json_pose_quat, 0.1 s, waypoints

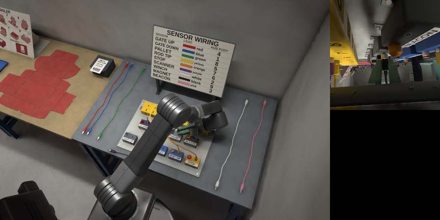R 499 -142 890, -25 81 -53, -95 -30 0, 13. Base. Camera -119 -367 2116, 49 24 -84, 34 -94 -6
{"arm": {"position": [0.499, -0.142, 0.890], "rotation": [0.289, -0.704, 0.518, 0.391], "gripper": 0.013}, "base": [0.000, 0.000, 0.000]}

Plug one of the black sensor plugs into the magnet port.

{"arm": {"position": [0.499, -0.141, 0.882], "rotation": [0.285, -0.705, 0.520, 0.388], "gripper": 0.000}}
